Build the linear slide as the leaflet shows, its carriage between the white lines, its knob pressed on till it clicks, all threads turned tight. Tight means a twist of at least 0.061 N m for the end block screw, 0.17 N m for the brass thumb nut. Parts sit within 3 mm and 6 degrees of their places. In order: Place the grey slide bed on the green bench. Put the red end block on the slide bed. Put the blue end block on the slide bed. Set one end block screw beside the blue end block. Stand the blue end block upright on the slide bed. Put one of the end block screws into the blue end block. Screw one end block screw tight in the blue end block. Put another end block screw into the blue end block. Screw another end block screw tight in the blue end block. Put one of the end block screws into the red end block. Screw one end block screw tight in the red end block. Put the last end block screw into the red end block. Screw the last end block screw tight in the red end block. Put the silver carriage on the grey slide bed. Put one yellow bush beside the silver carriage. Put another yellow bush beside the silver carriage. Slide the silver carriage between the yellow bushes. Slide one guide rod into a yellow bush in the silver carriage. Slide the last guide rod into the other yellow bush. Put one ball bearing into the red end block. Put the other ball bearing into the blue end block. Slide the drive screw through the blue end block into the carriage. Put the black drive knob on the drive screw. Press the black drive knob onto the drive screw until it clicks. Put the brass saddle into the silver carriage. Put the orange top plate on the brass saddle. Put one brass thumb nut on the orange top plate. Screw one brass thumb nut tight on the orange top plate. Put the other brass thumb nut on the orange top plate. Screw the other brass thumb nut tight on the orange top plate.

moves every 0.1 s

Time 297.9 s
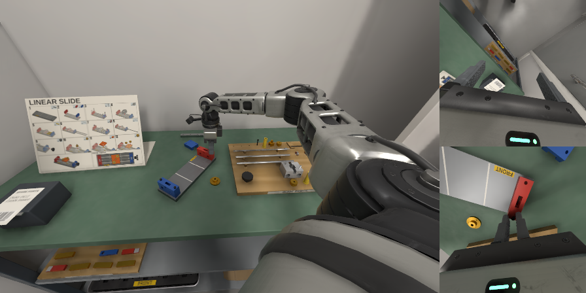C536 R492599378499600500488500599015e554534342 L389540253500600500427500431110e399491182 E457536

R500500500500444500500
R499500500500445500500
R500500500501445500500
R500500500501445500500e501498500
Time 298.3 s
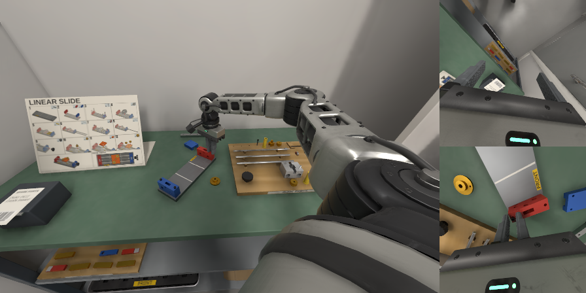C536 R492599378500600500418500558015e554535342 L389540253500600500427500431110e399491182 E457536

R500500501500448500485
R500500500500467500500
hold
hold
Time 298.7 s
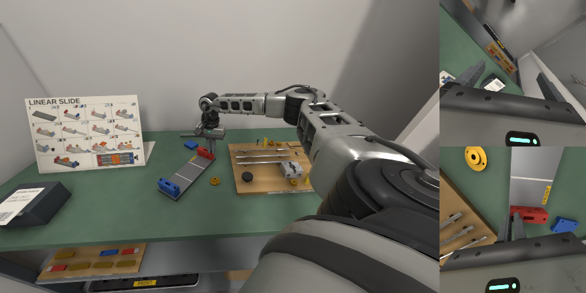C536 R492599378500600500402500522007e554534342 L389540253500600500427500431110e399491182 E457536

R500500500499504500500
R500500500499523500500
R500500500500544500500
R500500500500554500500
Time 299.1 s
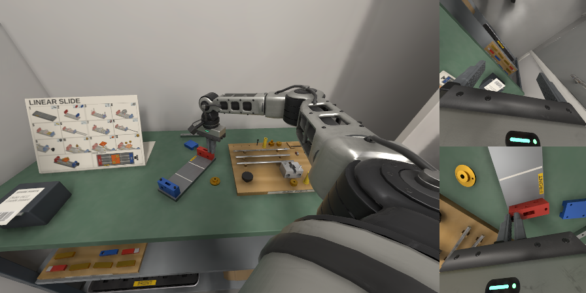C536 R492599378500600500422500562007e554534342 L389540253500600500427500431110e399491182 E457536

R500500500500555500500e500497501
R500500500500555500500
R500500500500556500500
R500500500500556500500
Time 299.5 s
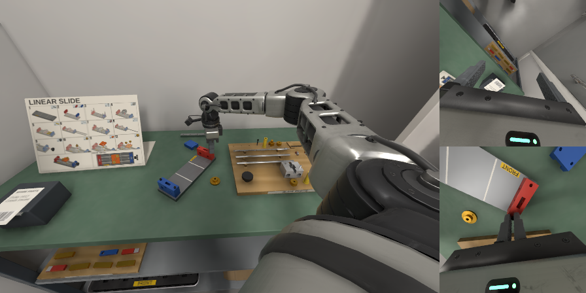C536 R492599378500600500494500600007e554534342 L389540253500600500427500431110e399491182 E457536

R500500499499555500500
R500500499499555500500
R500500499499556500500
R500500499500556500500e500497501
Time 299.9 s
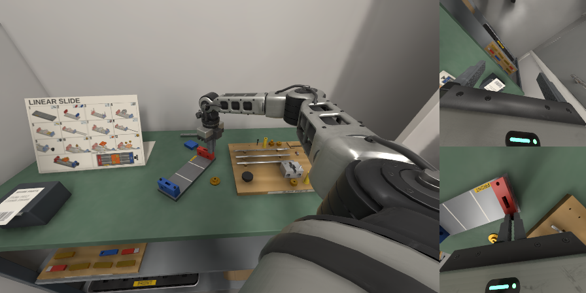C536 R492599378499600500570501571007e554534342 L389540253500600500427500431110e399491182 E457536

R500500499499555499500
R500500499499555500500
R500500499500555500500
R500500499500555500500
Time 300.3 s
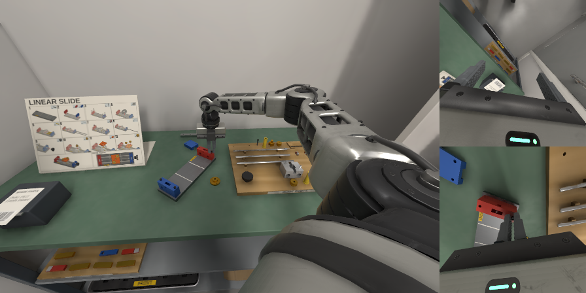C536 R492599378499600501600501496007e554534342 L389540253500600500427500431110e399491182 E457536

R500500499499555500500
R500500499499556500500e499497501
R499500499499556500500
R499500499499555500500
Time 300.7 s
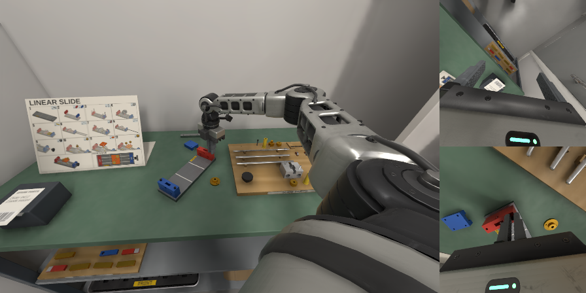C536 R492600378499600500564500423007e554534342 L389540253500600500427500431110e399491182 E457536

R499500499499555500500
R499500499499555500500
R499500499499552500500
R499500499500532500500
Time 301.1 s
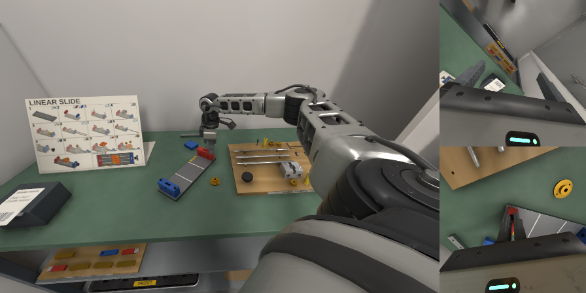C536 R492599378500600500492500400007e554534342 L389540253500600500427500431110e399491182 E457536

R499500499500511500500
hold
hold
R499500499500500500510
R499500499500500500508
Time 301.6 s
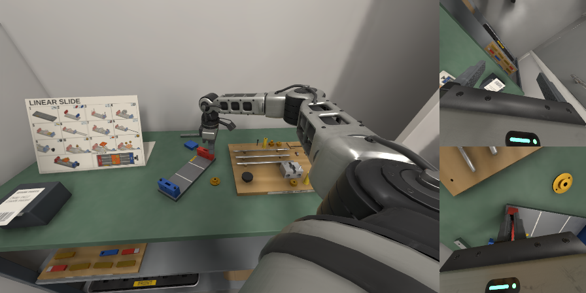C536 R492599378500600500487500401007e554534342 L389540253500600500427500431110e399491182 E457536

hold
hold
hold
hold
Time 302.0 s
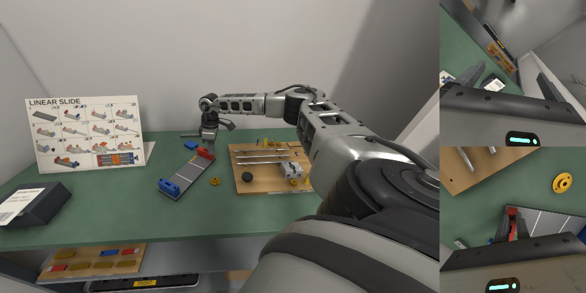C536 R492600378500600500487500401015e554534342 L389540253500600500427500431110e399491182 E457536

R500499500499495500500
R500499501500476500500e500497501
R500500501500456501500
R500500500500446500500
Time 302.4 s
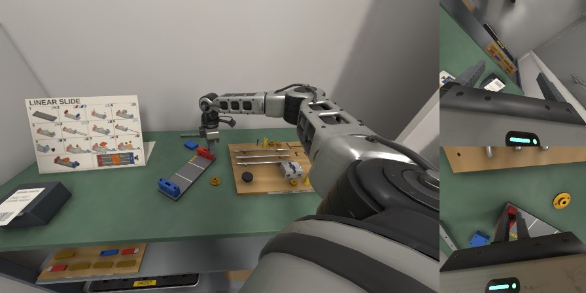C536 R492599378499600499532500405015e554534342 L389540253500600500427500431110e399491182 E457536

R501500500500445500500
R500500500500445500500
R500500500501445500500
R500500500501444501500e500498500 Le501500500
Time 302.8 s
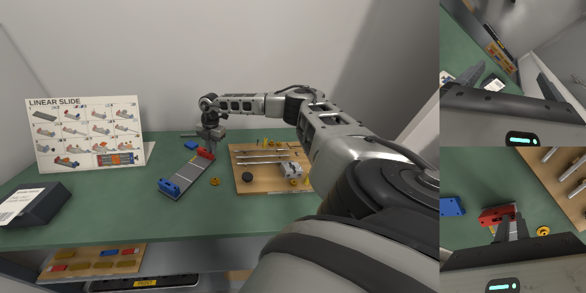C536 R492599378500600500587500451015e554534342 L389540253500600500427500431110e399491182 E457536

R500500500500444501500
R500500500500445500500
R500500500500445500500
R500500500500444500500
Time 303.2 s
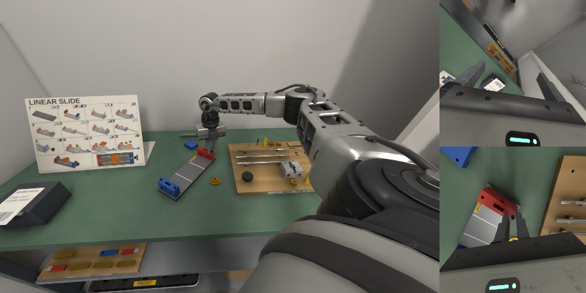C536 R492599378500600499591501542015e554534342 L389540253500600500427500431110e399490182 E457536

R500500500501444500500
R500500500501445501500e501498501
R500500500500445501500
R500500500500445500500
